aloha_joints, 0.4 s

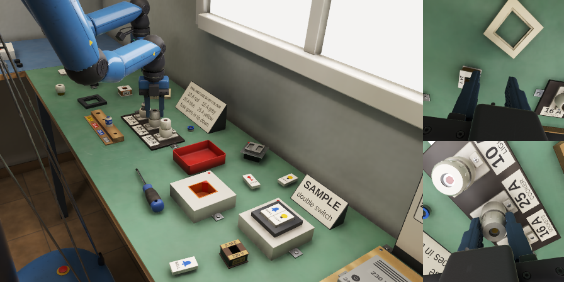R joints -36 18 71 0 -90 151, 454 57 61, 0 0 -100, -91 42 0, 34. L joints 15 19 81 0 -100 -15, 534 337 122, 0 0 -100, -1 -100 0, 38. Torso joints 845. Base. Camera -29 -1013 635, 48 72 -50, 84 -54 4
[0.261, 0.324, 1.422, 0.001, -1.742, -0.267, 0.40, -0.630, 0.313, 1.247, -0.001, -1.564, 2.633, 0.37, 0.845, 0.000, 0.000, 0.000]

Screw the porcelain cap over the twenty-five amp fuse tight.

[0.261, 0.324, 1.421, 0.001, -1.742, -0.267, 0.40, -0.629, 0.315, 1.245, -0.001, -1.564, 2.638, 0.57, 0.845, 0.000, 0.000, 0.000]
